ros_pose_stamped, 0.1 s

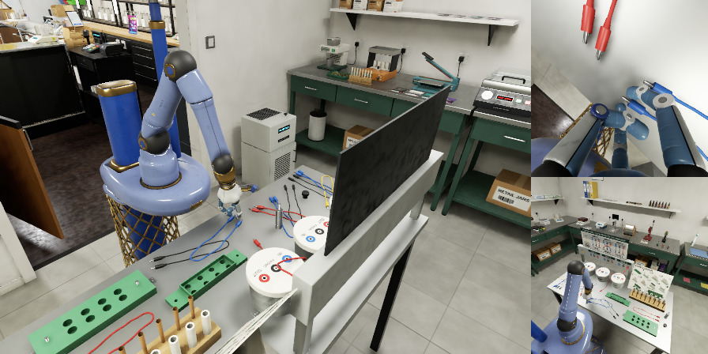R 340 129 19, -5 24 -97, 25 -94 -24, 29, tips 0 28 101, 16 11 148, -16 11 147. Base. Camera 1102 -564 794, -56 64 -51, 75 67 2
pose: {position: {x: 0.3401, y: 0.1291, z: 0.0191}, orientation: {x: -0.984, y: -0.130, z: 0.012, w: 0.122}}
gripper: {position: 0.0288}
thumb: {thumb_x: 0.0000, thumb_y: 0.0284, thumb_z: 0.1013}
index: {index_x: 0.0165, index_y: 0.0109, index_z: 0.1477}
middle: {middle_x: -0.0156, middle_y: 0.0111, middle_z: 0.1475}
base: {forward: 0.0000, left: 0.0000, turn_left: 0.000}

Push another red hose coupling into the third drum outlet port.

pose: {position: {x: 0.3540, y: 0.1257, z: 0.0437}, orientation: {x: -0.980, y: -0.148, z: 0.017, w: 0.128}}
gripper: {position: 0.0271}
thumb: {thumb_x: 0.0000, thumb_y: 0.0286, thumb_z: 0.1012}
index: {index_x: 0.0154, index_y: 0.0092, index_z: 0.1459}
middle: {middle_x: -0.0154, middle_y: 0.0084, middle_z: 0.1459}
base: {forward: 0.0001, left: 0.0000, turn_left: 0.000}
